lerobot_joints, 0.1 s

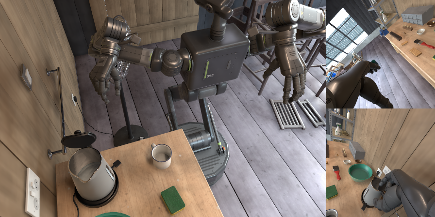R joints 73 118 -20 116 -89 91 -122, 253 -524 393, 35 3 -94, 63 -75 21, 24, tips 15 19 124, 15 73 125, 6 43 74, -10 40 66, -21 39 59. L joints 137 10 -82 76 94 -101 67, 435 -19 442, 0 0 -100, -100 0 0, 96, tips 15 12 123, 21 -106 124, 4 -106 125, -13 -107 122, -28 -104 102. Torso joints 282. Camera 836 -526 982, -62 19 -76, 32 95 -1
{"right_j1.pos": 73.3, "right_j2.pos": 118.1, "right_j3.pos": -19.9, "right_j4.pos": 116.2, "right_j5.pos": -88.8, "right_j6.pos": 90.9, "right_j7.pos": -122.1, "right_grip.pos": 25, "right_thumb_x.pos": 15.3, "right_thumb_y.pos": 19.4, "right_thumb_z.pos": 124.2, "right_index_x.pos": 15.5, "right_index_y.pos": 73.5, "right_index_z.pos": 125.1, "right_middle_x.pos": 6.0, "right_middle_y.pos": 43.4, "right_middle_z.pos": 73.6, "right_ring_x.pos": -9.8, "right_ring_y.pos": 40.3, "right_ring_z.pos": 65.8, "right_little_x.pos": -21.1, "right_little_y.pos": 38.8, "right_little_z.pos": 59.3, "left_j1.pos": 136.6, "left_j2.pos": 10.4, "left_j3.pos": -81.6, "left_j4.pos": 75.9, "left_j5.pos": 94.2, "left_j6.pos": -100.9, "left_j7.pos": 66.6, "left_grip.pos": 100, "left_thumb_x.pos": 15.0, "left_thumb_y.pos": 12.0, "left_thumb_z.pos": 123.1, "left_index_x.pos": 21.1, "left_index_y.pos": -105.6, "left_index_z.pos": 124.2, "left_middle_x.pos": 4.0, "left_middle_y.pos": -106.2, "left_middle_z.pos": 125.3, "left_ring_x.pos": -12.6, "left_ring_y.pos": -106.9, "left_ring_z.pos": 121.5, "left_little_x.pos": -28.2, "left_little_y.pos": -104.3, "left_little_z.pos": 102.2, "t1.pos": 281.9}

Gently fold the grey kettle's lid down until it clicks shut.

{"right_j1.pos": 76.2, "right_j2.pos": 120.6, "right_j3.pos": -26.5, "right_j4.pos": 116.3, "right_j5.pos": -94.3, "right_j6.pos": 88.0, "right_j7.pos": -116.0, "right_grip.pos": 30, "right_thumb_x.pos": 15.0, "right_thumb_y.pos": 15.9, "right_thumb_z.pos": 123.9, "right_index_x.pos": 15.4, "right_index_y.pos": 76.9, "right_index_z.pos": 124.9, "right_middle_x.pos": 6.0, "right_middle_y.pos": 43.4, "right_middle_z.pos": 74.7, "right_ring_x.pos": -9.9, "right_ring_y.pos": 40.3, "right_ring_z.pos": 66.8, "right_little_x.pos": -20.7, "right_little_y.pos": 38.8, "right_little_z.pos": 59.3, "left_j1.pos": 136.6, "left_j2.pos": 10.4, "left_j3.pos": -81.6, "left_j4.pos": 75.9, "left_j5.pos": 94.2, "left_j6.pos": -100.9, "left_j7.pos": 66.6, "left_grip.pos": 100, "left_thumb_x.pos": 15.0, "left_thumb_y.pos": 12.0, "left_thumb_z.pos": 123.1, "left_index_x.pos": 21.1, "left_index_y.pos": -105.6, "left_index_z.pos": 124.2, "left_middle_x.pos": 4.0, "left_middle_y.pos": -106.2, "left_middle_z.pos": 125.3, "left_ring_x.pos": -12.6, "left_ring_y.pos": -106.9, "left_ring_z.pos": 121.5, "left_little_x.pos": -28.2, "left_little_y.pos": -104.3, "left_little_z.pos": 102.2, "t1.pos": 281.9}
